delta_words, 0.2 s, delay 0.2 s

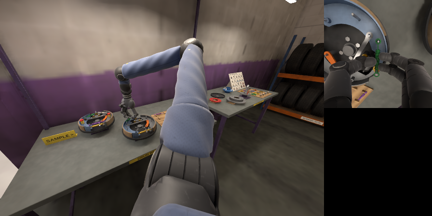R -253 469 736, 0 100 0, -88 0 48, 4, tips 0 -16 158, 15 11 160, -15 12 160. Base. Head -76 27. Camera 577, 0 46 89, 100 0 0

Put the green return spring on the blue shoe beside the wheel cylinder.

R down 9 tipaway 0 close 4t500504498i500497498m500497499 B500500500
